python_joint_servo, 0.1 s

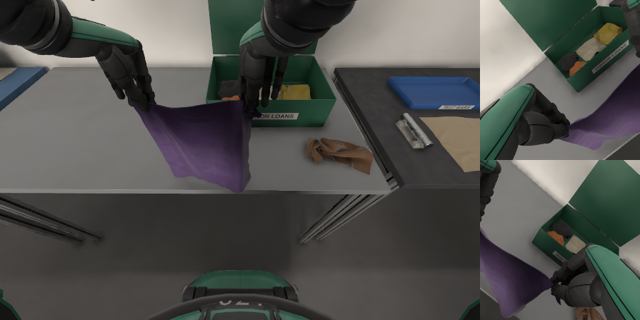R joints 144 38 -109 128 89 -66 85, 403 -16 282, -2 8 -100, 99 15 -1, 0, tips 14 43 125, 24 52 126, 3 51 125, -13 47 122, -28 49 109. L joints 115 72 -81 137 83 -80 60, 406 162 280, -1 -8 -100, -99 15 0, 0, tips 13 -41 126, 21 -50 126, 4 -49 126, -13 -47 122, -28 -49 110. Torso joints 232. Base. Head 0 46. Camera 139 0 474, 59 0 -81, 0 -100 0
right.servo_j([2.518, 0.662, -1.897, 2.232, 1.561, -1.159, 1.476])
right.gripper.move(0.000)
right.move_thumb(0.014, 0.043, 0.125)
right.move_index(0.024, 0.052, 0.126)
right.move_middle(0.003, 0.051, 0.125)
right.move_ring(-0.013, 0.047, 0.122)
right.move_little(-0.028, 0.049, 0.109)
left.servo_j([2.012, 1.263, -1.421, 2.387, 1.447, -1.389, 1.039])
left.gripper.move(0.000)
left.move_thumb(0.013, -0.041, 0.126)
left.move_index(0.021, -0.050, 0.126)
left.move_middle(0.004, -0.049, 0.126)
left.move_ring(-0.013, -0.047, 0.122)
left.move_little(-0.028, -0.049, 0.110)
torso.move(0.232)
base.move(0.000, 0.000, 0.000)
head.move(0.001, 0.798)

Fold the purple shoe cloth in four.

right.move_thumb(0.016, 0.059, 0.119)
right.move_index(0.021, 0.040, 0.121)
right.move_middle(0.004, 0.047, 0.123)
right.move_ring(-0.013, 0.048, 0.122)
right.move_little(-0.028, 0.050, 0.109)
left.move_thumb(0.017, -0.062, 0.119)
left.move_index(0.020, -0.038, 0.121)
left.move_middle(0.005, -0.044, 0.123)
head.move(0.001, 0.796)
